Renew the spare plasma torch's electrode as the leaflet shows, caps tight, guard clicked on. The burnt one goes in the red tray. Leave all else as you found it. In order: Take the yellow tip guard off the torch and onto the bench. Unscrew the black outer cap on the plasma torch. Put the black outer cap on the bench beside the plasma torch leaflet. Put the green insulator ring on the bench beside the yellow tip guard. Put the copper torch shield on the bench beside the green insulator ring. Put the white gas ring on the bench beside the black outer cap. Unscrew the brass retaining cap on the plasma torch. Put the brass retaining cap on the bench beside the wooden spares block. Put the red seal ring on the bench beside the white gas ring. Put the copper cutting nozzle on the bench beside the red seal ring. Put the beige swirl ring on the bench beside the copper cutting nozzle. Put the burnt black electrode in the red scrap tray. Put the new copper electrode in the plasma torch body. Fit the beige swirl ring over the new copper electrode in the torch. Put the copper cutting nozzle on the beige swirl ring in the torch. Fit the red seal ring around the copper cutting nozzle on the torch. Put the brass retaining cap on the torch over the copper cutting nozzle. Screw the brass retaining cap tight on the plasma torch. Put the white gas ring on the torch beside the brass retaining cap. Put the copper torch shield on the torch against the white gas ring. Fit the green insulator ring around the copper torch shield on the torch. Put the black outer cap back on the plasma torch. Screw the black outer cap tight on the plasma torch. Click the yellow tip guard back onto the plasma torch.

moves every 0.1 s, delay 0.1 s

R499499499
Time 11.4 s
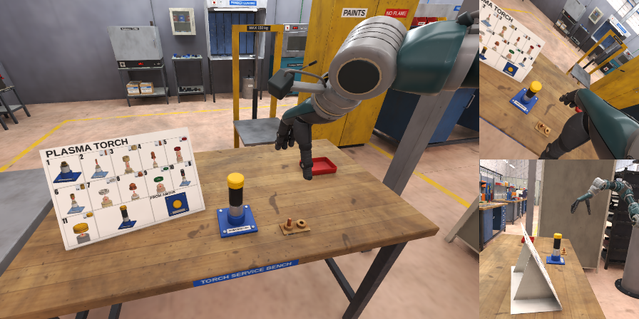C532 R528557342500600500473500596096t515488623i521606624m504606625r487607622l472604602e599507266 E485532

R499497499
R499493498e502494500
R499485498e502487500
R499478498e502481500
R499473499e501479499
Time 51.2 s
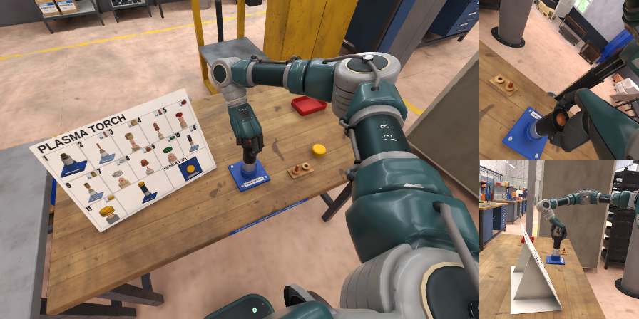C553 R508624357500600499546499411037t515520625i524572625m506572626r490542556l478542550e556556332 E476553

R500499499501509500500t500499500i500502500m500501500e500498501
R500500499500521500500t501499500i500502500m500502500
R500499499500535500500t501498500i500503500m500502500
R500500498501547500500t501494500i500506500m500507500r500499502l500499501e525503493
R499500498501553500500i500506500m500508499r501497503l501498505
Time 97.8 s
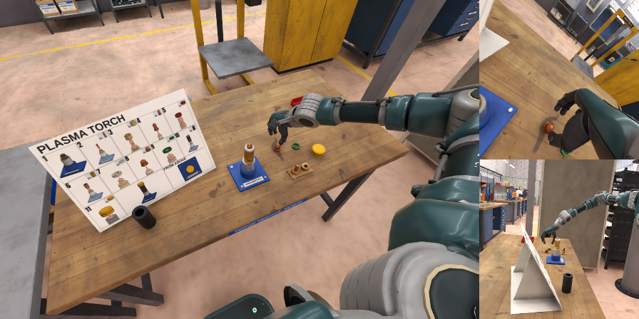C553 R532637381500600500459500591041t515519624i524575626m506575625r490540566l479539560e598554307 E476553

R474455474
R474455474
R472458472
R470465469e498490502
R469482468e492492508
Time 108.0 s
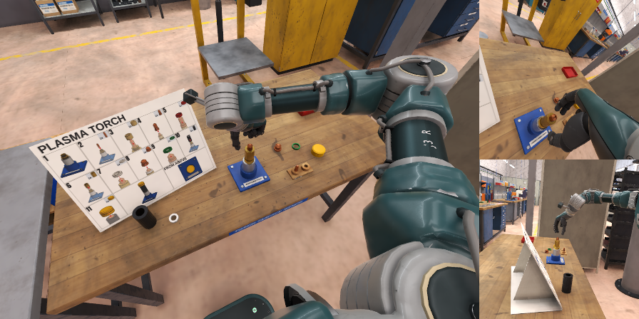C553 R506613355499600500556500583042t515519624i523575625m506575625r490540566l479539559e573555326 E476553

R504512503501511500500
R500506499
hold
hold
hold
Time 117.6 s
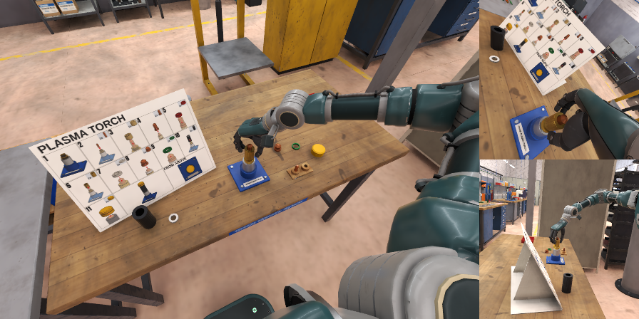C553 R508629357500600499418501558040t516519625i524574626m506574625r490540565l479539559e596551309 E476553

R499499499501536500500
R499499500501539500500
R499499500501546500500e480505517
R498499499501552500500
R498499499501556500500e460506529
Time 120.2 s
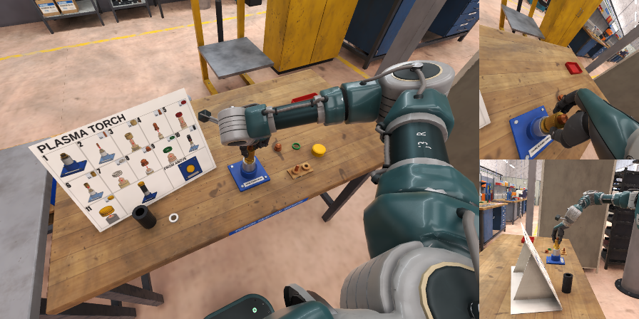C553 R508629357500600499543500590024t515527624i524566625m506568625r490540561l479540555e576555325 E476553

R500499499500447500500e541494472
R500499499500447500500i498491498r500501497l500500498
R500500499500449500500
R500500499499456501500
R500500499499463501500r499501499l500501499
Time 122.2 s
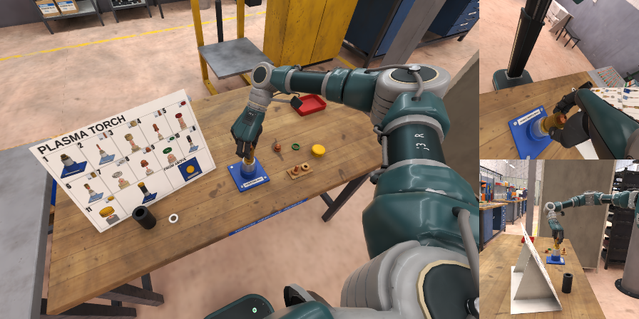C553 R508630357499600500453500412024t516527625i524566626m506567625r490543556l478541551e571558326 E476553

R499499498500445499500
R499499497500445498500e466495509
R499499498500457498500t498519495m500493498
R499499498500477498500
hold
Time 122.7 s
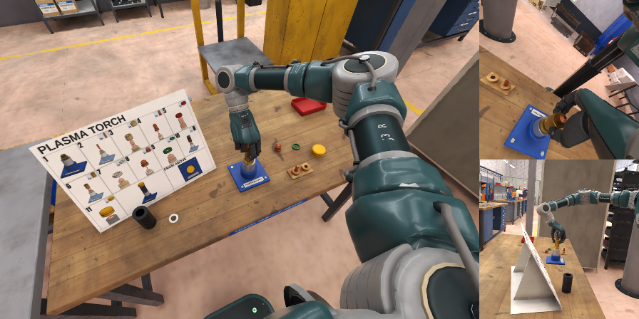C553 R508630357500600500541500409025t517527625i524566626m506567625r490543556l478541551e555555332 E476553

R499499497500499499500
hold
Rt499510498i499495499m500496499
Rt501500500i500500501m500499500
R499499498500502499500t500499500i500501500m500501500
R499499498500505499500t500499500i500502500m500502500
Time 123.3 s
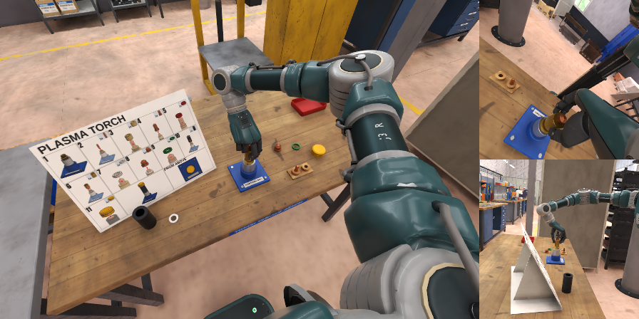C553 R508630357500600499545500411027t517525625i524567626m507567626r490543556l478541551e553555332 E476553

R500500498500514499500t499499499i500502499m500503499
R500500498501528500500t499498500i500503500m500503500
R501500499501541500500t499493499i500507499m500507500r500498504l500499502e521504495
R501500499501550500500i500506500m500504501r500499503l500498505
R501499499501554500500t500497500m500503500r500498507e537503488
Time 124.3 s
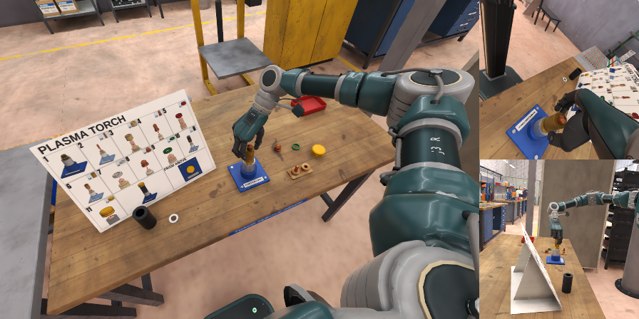C553 R508630357502600499412501452040t515519624i524574626m507574625r490541564l478539557e584557320 E476553

R499499499501552501500r500500502l501500502
R499499499502544500500r500499501
R499500498501538500500r500499501
R499500498501534500500
R499499498501532500500e508491492
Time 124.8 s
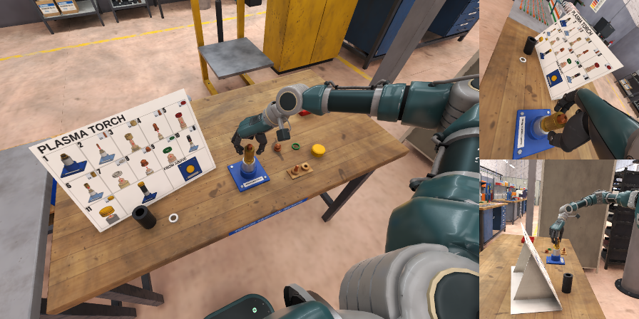C553 R508630357501600499404501527040t515519624i524574626m507574625r490540566l479539559e595552311 E476553

R499498498501532500500
R498499498501532500500
R499500498501533500500
R499500499501535500500
R499498500501536501500
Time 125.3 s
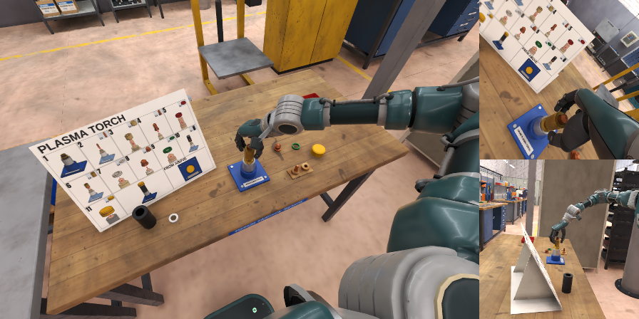C553 R508630357501600499429501571040t515519624i524574626m507574625r490540566l479539559e596551310 E476553

R499499500501541500500
R499499499501549500500e476504521
R498499499501554500500
R498499499501556500500
R499500499500557499500e456507528
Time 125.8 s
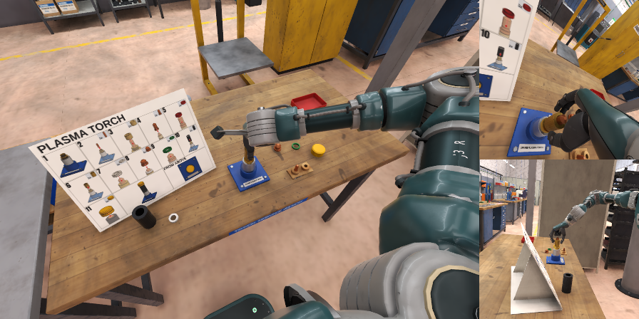C553 R508629357500600500504500600040t515519624i524574626m507574625r490540566l479539559e587554317 E476553

R500500498500556499500
R499499498500542499500
R499500497500521499500
hold
hold
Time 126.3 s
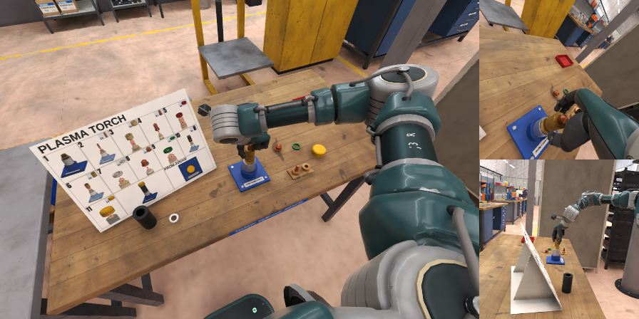C553 R508629357500600501566500575040t515519624i524574626m507574625r490540566l479539559e570558327 E476553

Ri500498500m500499500
Rt500505500i500494500m500495500
hold
Ri500494500m500495500
Rt500504500i500494500m500495500
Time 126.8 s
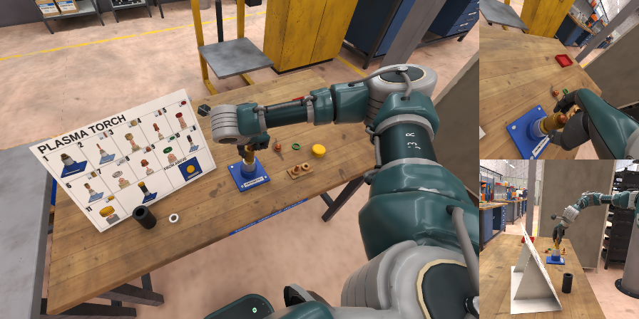C553 R508629357500600500566500575031t516523624i524568626m507570625r490540566l479539559e570558327 E476553

Rt499504500i500496500m500495500
Ri499499499m500499500
Rt500503499i499496499m500498499
Rt501509498i499492498m500495498r500500498l500500498
Rt501515496i499489497m499491497r500500497
Rt501516496i498489497m499491497l501500497
R500499498500496500500t501516496i498489497m499491497r500500497
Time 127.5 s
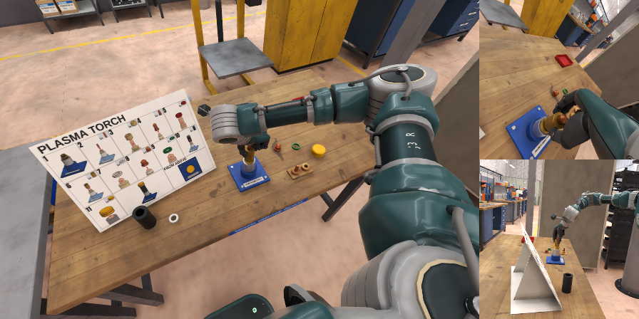C553 R508629357500600500566500575025t515526624i524565626m506567625r490540564l479539558e570558327 E476553

R500499498499488500500r500500497l501500498e510495496
R500499498499474500500l500500498
R500499498500459500500r500500497l500500498
R500499498500449500500e542491477
R500499498500446500500r500500497l500501498
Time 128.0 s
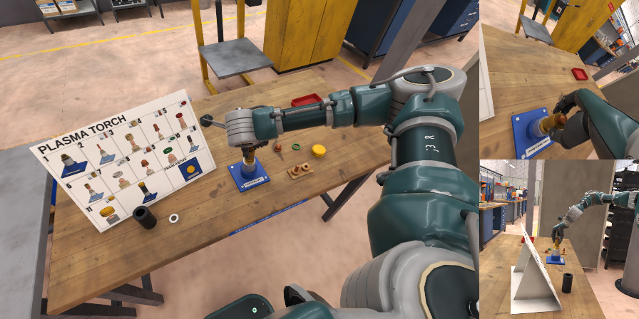C553 R508630357500600499529500596025t516526624i524565626m505566625r491540560l479540554e578556323 E476553

R500499498499446500500
R500500498499447500500
R500500498500451501500r499501499l500501498
R500500498500458501500
R500500498500464501500
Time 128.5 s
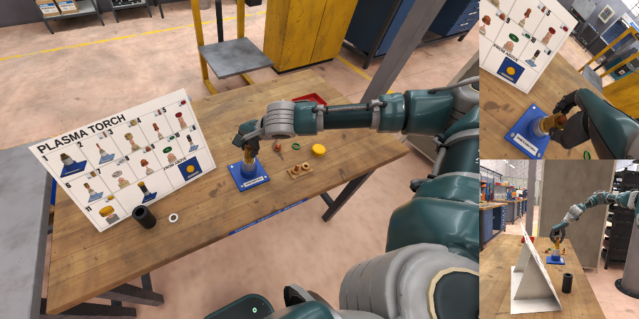C553 R508629357501600499437501578024t516526624i524565626m505566625r490541557l478541552e596553310 E476553

R500500498500467501500t500516495r500501499l500501499
R501500498500468501500
R500500499500469500500
R500500499500470500500t500516496m501492497r500502499e493499506
R500500499499468500500
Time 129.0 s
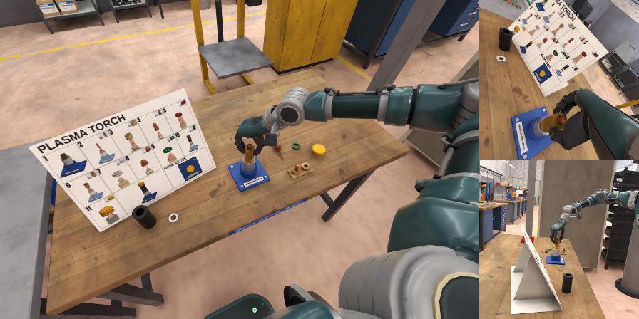C553 R508629357501600500407501537024t516526624i524565626m505566625r490542556l478542551e596552310 E476553

R500500499499464500500
R500500498499461500500
R500500498500456500500
R500500498500450500500e468507524
R500500498499447500500
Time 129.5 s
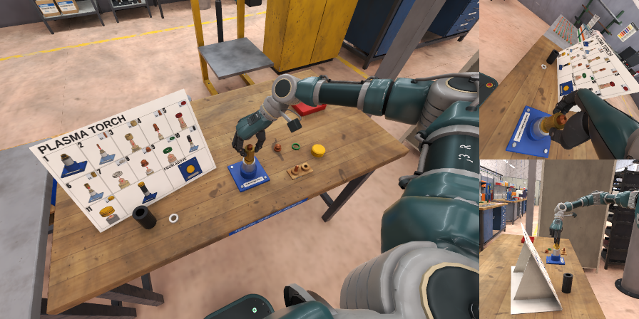C553 R508629357501600500408501461025t515526624i524565626m507566625r490543556l478542551e586556318 E476553

R500500499499446500500
R500500499499446500500e454504524
R499500498500446500500
R499499498500446499500
R499499499500446499500e458498514
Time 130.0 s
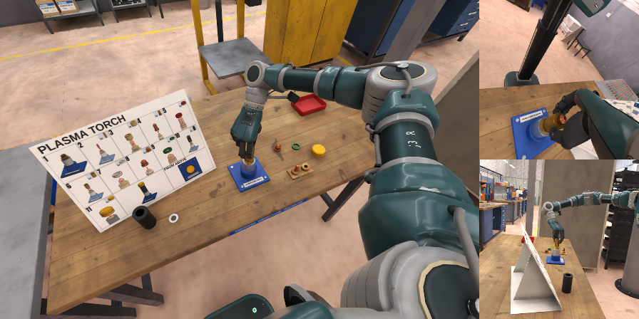C553 R508629357500600499479499402025t515525624i524564626m507566625r490543556l478542551e565557329 E476553

R499500499500446499500
R499499499500448499500
R499499498500465499500
R499499498500485499500
hold
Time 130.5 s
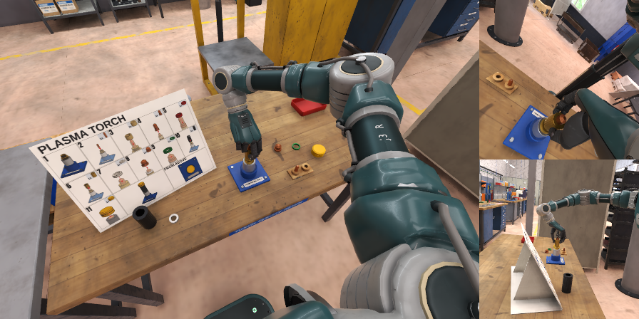C553 R508629357500600499546499411025t516525624i524565626m507565625r490543556l478542551e554556332 E476553

hold
Rt499514496i499492498m500495498
R499499499501501500500t500505499i499497499m500498499
R499499499501504500500t500499500i500501500m500501500
R499499499501508500500t500499500i500501500m500501500e501499500
R499499498501521500500t500498500i500502500m500502500
R500500499501535499500t500498500i500502500m500502500
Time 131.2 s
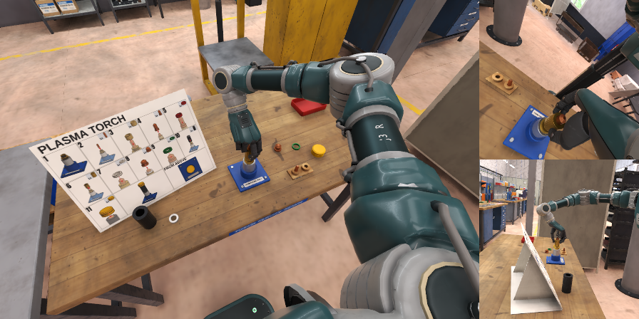C553 R508629357500600499539499408028t516523624i525567626m507567625r490543556l478542551e555555332 E476553

R501500499501546500500t500495500i499506500m500505500r500499501l500500501e523504495
R500500499501552500500t499495500i499507500m500506500r500498504l500498504
R500499498501555500500t499497500l501497504
R500500498500556500500t499500500r500499507l500499503e545500481
R500500498501556500500r500499505l501498503
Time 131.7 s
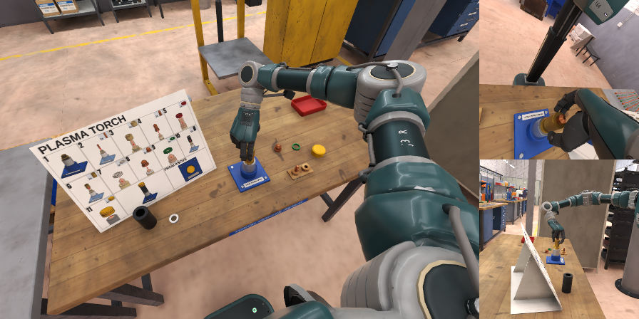C553 R508629357501600500455500411040t515518624i524574626m507574625r490541559l478540554e573557326 E476553

R500499499501556500500r500500504l501498503e544495476
R499498499501556501500r500500502
R499499498501555501500r500500502l500500502
R499500498501548500500
R499499498502541500500
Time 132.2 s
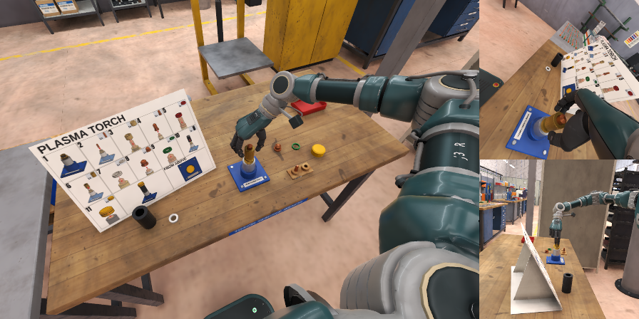C553 R508629357501600499402501480040t515519624i524575626m507574625r490541565l479538558e589555316 E476553

R499500499502537500500l500501501
R499499498501534500500
R499499498501532500500e506492494
R499499498501531500500
R499499498501532500500
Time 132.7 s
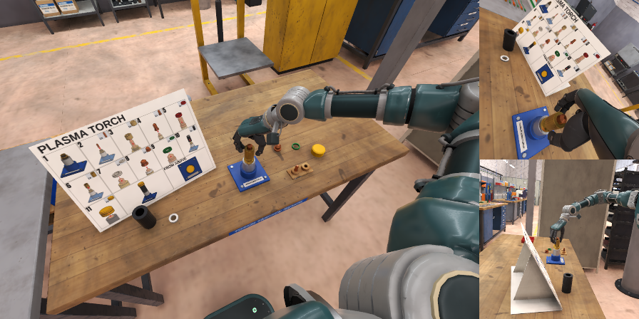C553 R508629357501600499410502544040t515519624i524575626m507574625r490540566l479539559e596552310 E476553

R499500498500534500500
R499499499501536500500
R499499500501539500500e488505510
R499499500501546500500
R498499499501553500500e470503525
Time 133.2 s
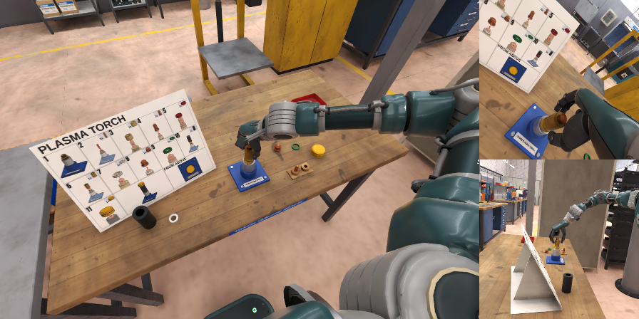C553 R508629357501600499452501588040t515519624i524575626m507574625r490540566l479539559e594553312 E476553

R498499499501556500500
R498499499501556499500
R499499499500556499500e454508526
R500499498500550499500
R500499497500530498500
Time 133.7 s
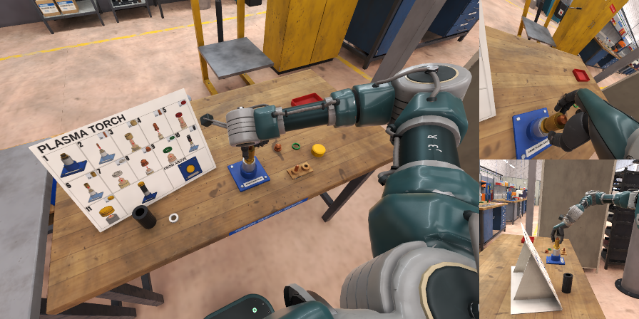C553 R508629357499600500544501590040t515519624i524575626m507574625r490540566l479539559e576556324 E476553

R500500497
hold
R500500499500500500500
hold
hold
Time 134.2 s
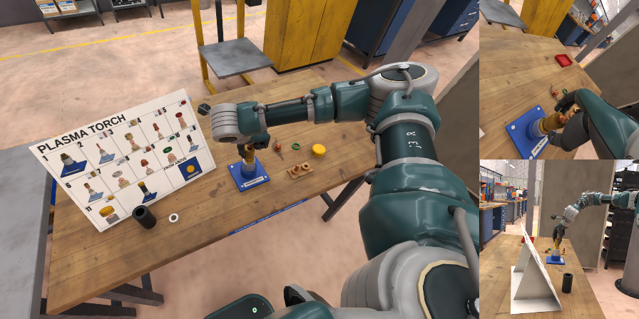C553 R508629357500600500566500575040t515519624i524575626m507574625r490540566l479539559e570557327 E476553

Rt500504500i500495500m500496500
Rt500505500i500494500m500495500
Rt500505500i500493500
Rt500505500i500493500m500495500
Rt500504500i500493500m500495500
Rt500499500i500498499m500495500
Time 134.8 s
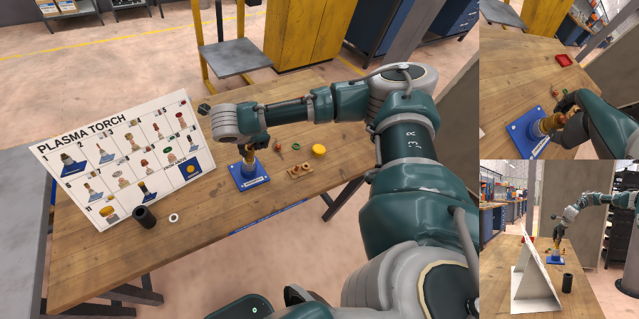C553 R508629357500600500566500575029t515524624i524568626m507569625r490540566l479539559e570557327 E476553

Rt500504499i499496499m499498499
Rt501512497i499493498m499496498r500500498l500500498
Rt501517496i499491498m499495498r500500497l501500497
Rm500494498
R499499498500498500500i499490497m500493497r500500497l501501497
R499499498500491500500t501515496r500500497
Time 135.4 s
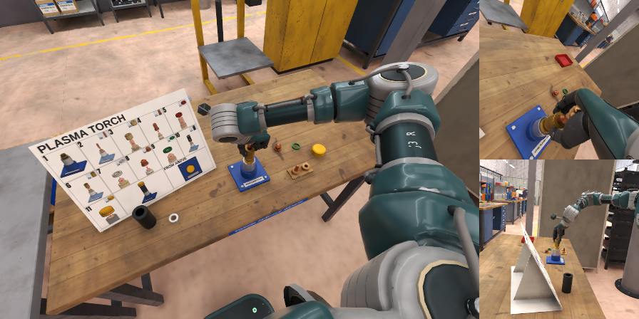C553 R508629357500600500566500575025t515526624i524566626m506567625r490540563l479539557e570557327 E476553

R499499499500480500500t501516496l500500498e514493494
R499499499500465500500t501517495i498489497r500500497l500500498
R499499499499453500500l500500498
R500499498499447501500t502517495m500492497r500501497l500501498e545493473
R500499498500447501500l500501498
